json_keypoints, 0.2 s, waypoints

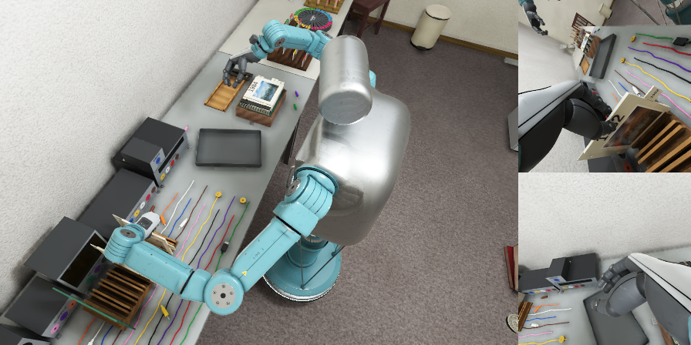R 482 -118 373, -1 73 -68, 91 -28 -31, 22, tips 15 28 124, 24 66 125, 6 66 125. L 487 432 175, 34 2 -94, -6 100 0, 0, tips 15 -38 124, 25 -53 126, 6 -53 125. Base. Camera 40 640 1110, 21 -52 -83, -90 -44 5
{"right": {"points": [482.6, -205.5, 455.6, 462.4, -112.0, 380.1, 500.9, -124.0, 366.9], "thumb": [15.1, 28.2, 124.4], "index": [23.6, 65.6, 125.0], "middle": [5.9, 65.6, 124.9]}, "left": {"points": [446.2, 429.7, 287.6, 486.4, 442.6, 174.8, 487.6, 422.3, 174.7], "thumb": [15.4, -37.7, 124.2], "index": [24.5, -52.7, 126.0], "middle": [5.7, -53.5, 124.6]}, "base": [0.0, 0.0, 0.000]}

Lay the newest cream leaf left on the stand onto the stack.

{"right": {"points": [482.5, -205.8, 455.6, 462.2, -112.4, 380.1, 500.8, -124.4, 366.9], "thumb": [15.3, 27.9, 124.1], "index": [23.6, 65.7, 125.0], "middle": [6.0, 65.8, 124.9]}, "left": {"points": [445.5, 429.7, 330.0, 486.0, 442.5, 217.3, 487.1, 422.6, 217.2], "thumb": [17.3, -55.4, 117.5], "index": [21.4, -42.0, 121.8], "middle": [5.4, -47.7, 121.8]}, "base": [-0.1, -0.1, 0.000]}
